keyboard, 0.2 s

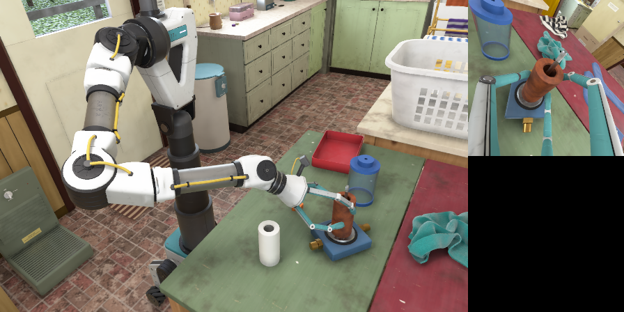R 249 649 662, 84 54 -1, -1 0 -100, 54, tips 0 -43 199, 24 15 199, -23 19 198. Camera 771, -4 56 83, 100 7 0

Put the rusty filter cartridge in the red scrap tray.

> d1 r12 j3 x16 index 1 0 0 middle -1 0 0
